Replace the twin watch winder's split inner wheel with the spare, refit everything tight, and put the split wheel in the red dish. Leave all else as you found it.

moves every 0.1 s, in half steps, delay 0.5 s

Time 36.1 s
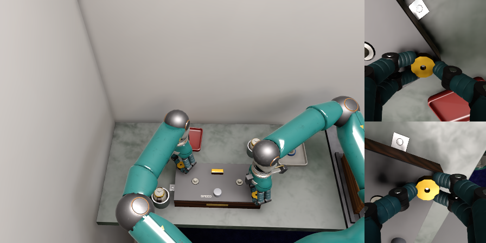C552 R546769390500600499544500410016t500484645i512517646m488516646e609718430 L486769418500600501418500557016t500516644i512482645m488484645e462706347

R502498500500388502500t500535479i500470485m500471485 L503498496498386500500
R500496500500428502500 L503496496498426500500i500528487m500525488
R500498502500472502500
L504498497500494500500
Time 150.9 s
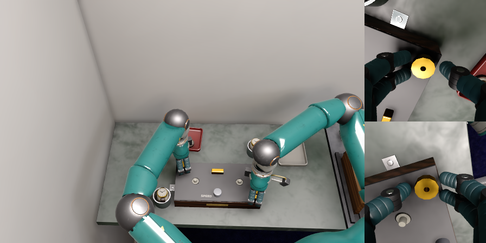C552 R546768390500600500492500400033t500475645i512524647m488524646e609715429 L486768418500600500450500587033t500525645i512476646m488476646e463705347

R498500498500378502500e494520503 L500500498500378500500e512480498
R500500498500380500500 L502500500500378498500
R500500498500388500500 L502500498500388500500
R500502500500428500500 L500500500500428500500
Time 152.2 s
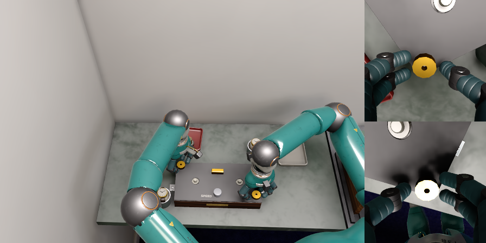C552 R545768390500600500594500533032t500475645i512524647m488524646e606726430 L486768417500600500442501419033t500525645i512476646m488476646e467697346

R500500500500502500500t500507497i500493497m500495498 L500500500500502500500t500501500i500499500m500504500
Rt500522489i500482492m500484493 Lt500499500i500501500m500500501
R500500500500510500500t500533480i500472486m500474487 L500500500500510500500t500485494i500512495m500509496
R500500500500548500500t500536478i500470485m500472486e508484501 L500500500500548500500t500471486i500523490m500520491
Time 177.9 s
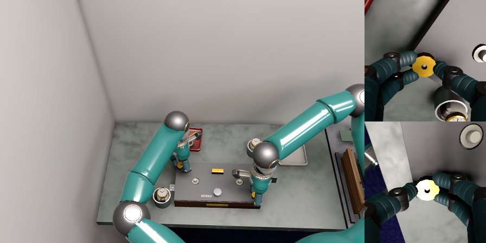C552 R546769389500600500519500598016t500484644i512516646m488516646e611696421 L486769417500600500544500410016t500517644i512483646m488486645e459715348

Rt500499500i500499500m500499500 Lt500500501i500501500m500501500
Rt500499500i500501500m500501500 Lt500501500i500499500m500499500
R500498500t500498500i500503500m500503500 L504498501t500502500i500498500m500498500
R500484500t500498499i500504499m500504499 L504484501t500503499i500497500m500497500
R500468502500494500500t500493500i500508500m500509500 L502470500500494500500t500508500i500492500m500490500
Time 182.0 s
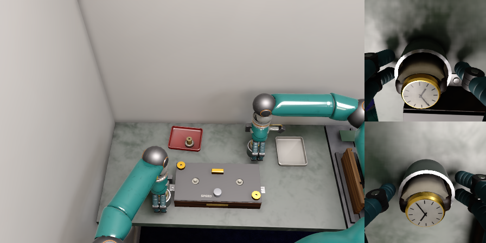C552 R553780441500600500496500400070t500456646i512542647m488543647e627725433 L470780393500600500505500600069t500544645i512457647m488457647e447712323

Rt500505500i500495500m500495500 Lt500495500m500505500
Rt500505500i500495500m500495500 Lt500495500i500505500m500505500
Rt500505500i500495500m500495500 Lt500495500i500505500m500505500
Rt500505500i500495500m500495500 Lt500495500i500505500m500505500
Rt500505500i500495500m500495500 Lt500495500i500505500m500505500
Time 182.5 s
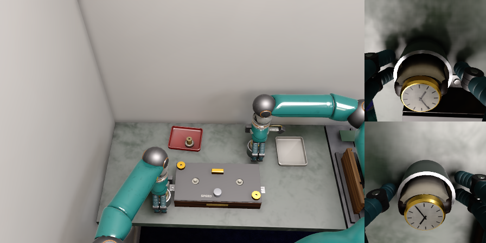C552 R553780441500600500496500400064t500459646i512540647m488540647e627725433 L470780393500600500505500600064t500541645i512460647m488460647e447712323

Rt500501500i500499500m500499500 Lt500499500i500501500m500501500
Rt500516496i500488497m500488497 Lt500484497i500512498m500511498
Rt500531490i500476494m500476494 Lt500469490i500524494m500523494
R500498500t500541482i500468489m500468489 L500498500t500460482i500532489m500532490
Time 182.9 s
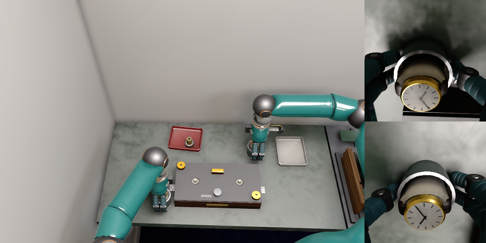C552 R553780441500600500496500400055t500464646i512535647m488535647e627725433 L470780393500600500505500600055t500536646i512464647m488465647e447712323

R500482498t500539483m500469490 L500484500i500532489
R497464496t500540482i500467489m500467489e496476497 L500464500t500461482i500534489m500533489e502494498
R494446489t500539483 L500442500e505480493
R489436477 L502426500m500534489e509470495
R480438456 L513422504e512468502
R472450439 L528430510
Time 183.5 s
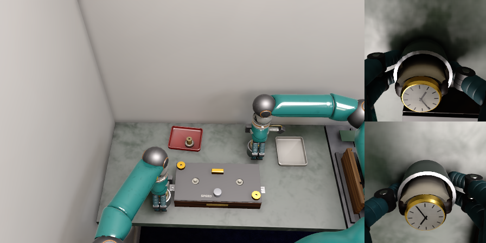C552 R553780441500600500496500400049t500467645i512533646m488533646e627725433 L470780393500600500505500600048t500532645i512466647m488467646e447712323

R464466426 L551452519
R459478417 L572472529
R459488419 L579486532
R464496424 L575496530
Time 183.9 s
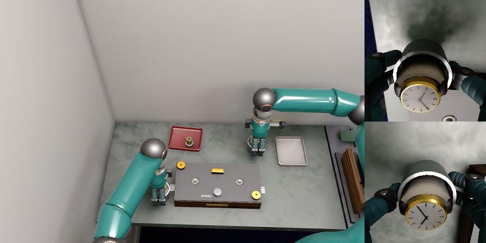C552 R551768437499600500495500400049t500467645i512533646m488533646e626720432 L470767394500600500505500600048t500532645i512466647m488467646e448708322

R467502436 L564506526e528488541
R473502445500502498500e462488489 L553512521
R478504457 L538518513
R483504466498500500500 L523522509
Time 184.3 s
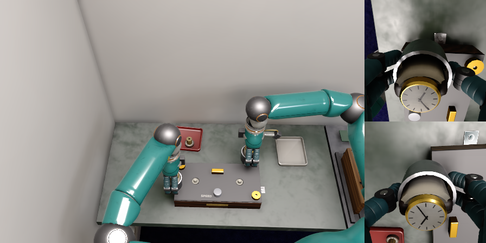C552 R543761421499600500496500400049t500467645i512533646m488533646e618715430 L483758398500600500505500600048t500532645i512466647m488467646e452703329

R489502477 L511520505
R494500487 L504512503
R497500494
L500502498
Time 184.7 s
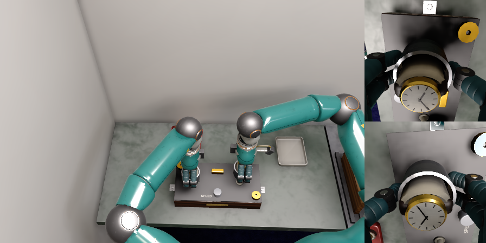C552 R536762408500600500495500400049t500467645i512533646m488533646e608713428 L496759404500600500505500600048t500532645i512466647m488467646e458701338

L500500498
hold
hold
R502504502 L500500502498500500500
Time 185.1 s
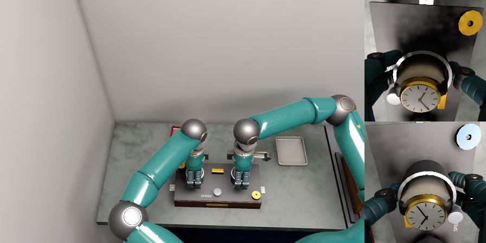C552 R534762404500600499495499400049t500467645i512533646m488533646e604713427 L498763405500600500505500600048t500532645i512466647m488467646e459702341

R504508501 L503504504496500499500
R504510501 L502506502
R502508502498500502500 L500506500
R500508500 L500508500
R500510500500500500500 L500512500
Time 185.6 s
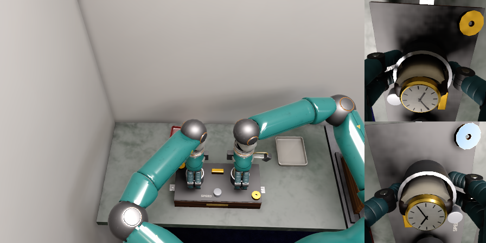C552 R534763404500600499495499400049t500467645i512533646m488533646e604713427 L498763404500600499505501600048t500532645i512466647m488467646e459703341

R500512500 L500512500
R500512500 L500512500
hold
hold
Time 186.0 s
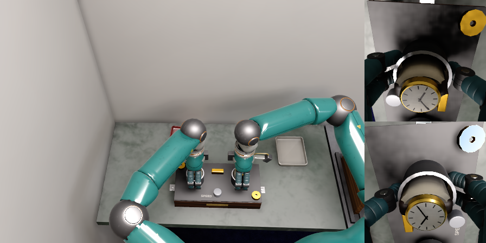C552 R534764404499600499495499400049t500467645i512533646m488533646e605714428 L498765405500600498505502600048t500532645i512466647m488467646e460703342

hold
R500514500 L500516500
R500520500 L500522500
R500524502 L500526500
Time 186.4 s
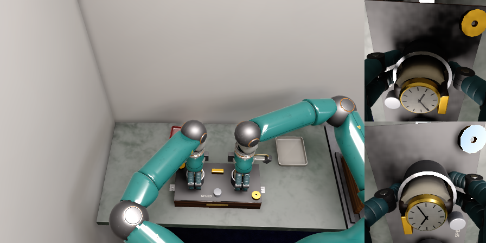C552 R534766404499600499495499400049t500467645i512533646m488533646e605715428 L498766405500600498505502600048t500531645i512466647m488466646e459704342

R500530502 L498530500
R500534502 L498532500
R500530502 L498536500
R500530502
hold
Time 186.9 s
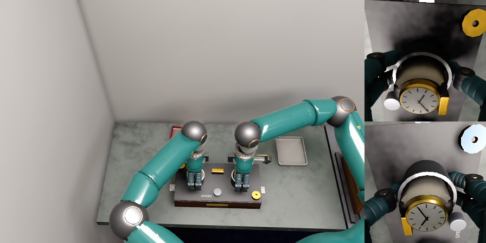C552 R534766404498600499495499400049t500468644i512533646m488533646e605716428 L498766405500600499505501600048t500531644i512466647m488466646e459704342

hold
R500518502 L498518502
R500508502 L498508500
R500500502 L500500500
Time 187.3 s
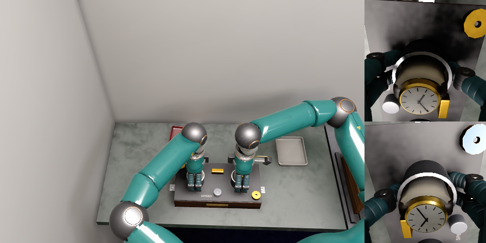C552 R534767404498600499495499400049t500467644i512533646m488533646e605717429 L498768405500600499505501600048t500531644i512466646m488466646e459705342

R500492502 L500492500
R500492500 L500490500
R500492500
hold
hold
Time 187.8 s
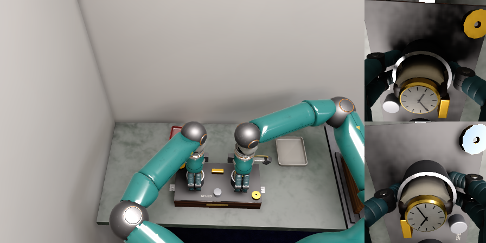C552 R534767404499600499495499400049t500467644i512533646m488533646e605716428 L498767405500600498505502600048t500531644i512466647m488467646e459705342

R500496500t500521494i500482496m500483496 L500494500500502500500t500479494i500518496m500518496
Rt500499500i500499500m500499500 Lt500499500i500501500m500501500
Rt500499500i500501500m500501500 Lt500501500i500499500m500499500
R500494500t500498500i500502500m500502500 L500494500t500502500i500498500m500498500
R500482500t500498500i500503500m500503500e501484496 L500482500t500503500i500497500m500497500
R502468500t500493500i500507500m500508500 L500468500500498500500t500508500i500493500m500493500
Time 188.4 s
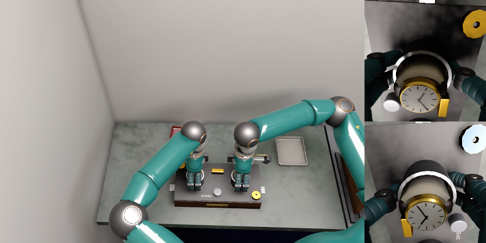C552 R534767404499600499495499400049t500467644i512533646m488533646e605716428 L498767405500600498505502600048t500531644i512466647m488466646e459705342

R502448500t500484501i500515500m500515500 L502448500t500517500i500485499m500485499
R502434498t500478501i500521500m500521500 L500434498502500502500t500523501i500479500m500479500e511468490
R503430492502500500500t500479501i500520500m500520500 L497430492t500521501i500481500m500480500
R510434483t500487500 L488434485
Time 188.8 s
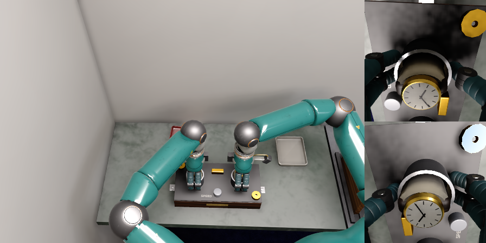C552 R534766404499600499495499400054t500464645i512536647m488535647e605716428 L498766405500600498506502600054t500534645i512463647m488464647e459704342

R522444469502500498500 L476442469i500495499
R532452455e515464488 L464452456
R532462453 L464462456
R527472460 L471472462502500500500
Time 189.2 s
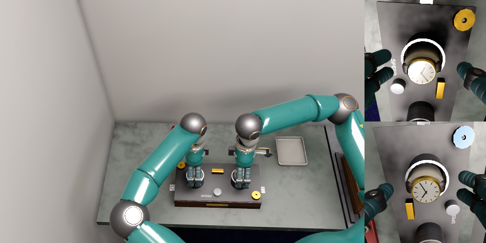C552 R534755404499600499495499400084t500449646i512550647m488550647e605710427 L498756405500600499505501600084t500551645i512449647m488450647e461700341

R519482473 L478482475
R514488482 L486488484
R507494491 L493494491
hold
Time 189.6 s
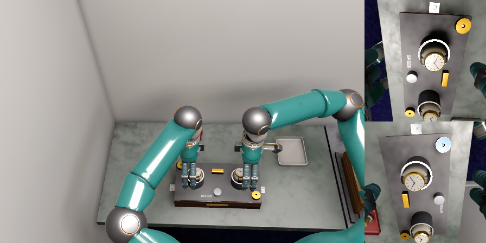C552 R539743398500600500495500400109t500437646i512562647m488562647e606703424 L493743399500600499505501600108t500563646i512438647m488438647e459696334

hold
hold
hold
hold
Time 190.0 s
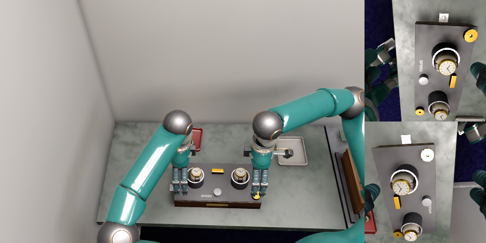C552 R543738391500600500495500400109t500437646i512562647m488562647e608699423 L488738393500600500505500600109t500563646i512437646m488437647e456696327

hold
hold
hold
hold
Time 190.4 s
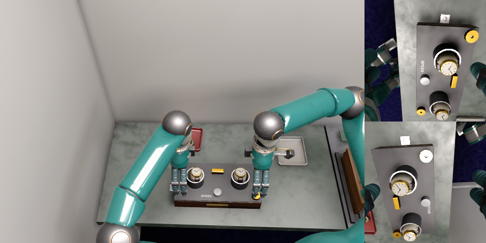C552 R543738391500600500495500400109t500437646i512562647m488562647e608699423 L488738392500600500505500600109t500563646i512437646m488437647e456696327

hold
hold
hold
hold
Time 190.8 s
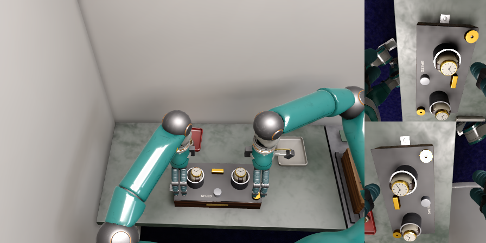C552 R543738391500600500495500400109t500436646i512562647m488562647e608699423 L488738392500600500505500600109t500563646i512437646m488437647e456696327

done
